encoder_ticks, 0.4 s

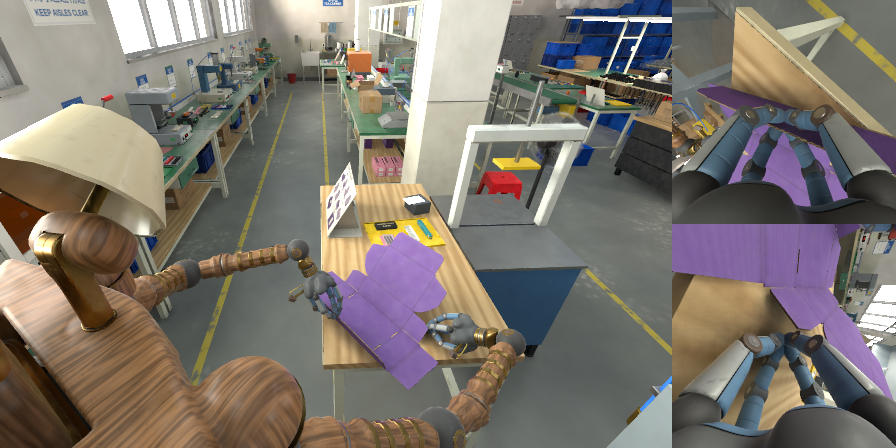R joints 40 54 -46 44 96 -88 -46, 841 -309 29, 16 85 -50, 76 22 61, 3, tips 0 -11 180, 10 1 181, 0 12 181, -11 0 181. L joints 45 59 -83 102 82 -75 -14, 663 20 63, -2 -57 -82, -42 75 -51, 2, tips 0 11 177, 11 1 177, 0 -11 176, -10 -2 177. Torso joints 284. Base. Camera -33 -467 1019, 69 47 -54, 56 -83 0
2498,2660,1525,2552,3138,1045,1524,3,0,-11,180,10,1,181,0,12,181,-11,0,181,2555,2718,1101,3207,2982,1200,1891,2,0,11,177,11,1,177,0,-11,176,-10,-2,177,284,0,0,2048

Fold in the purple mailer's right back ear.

2595,2596,1476,2785,3092,1060,1674,0,0,-4,177,1,1,176,0,3,176,-3,0,176,2551,2718,1099,3199,2982,1199,1889,0,-1,-3,167,-17,-6,156,0,19,154,21,0,154,283,0,0,2048
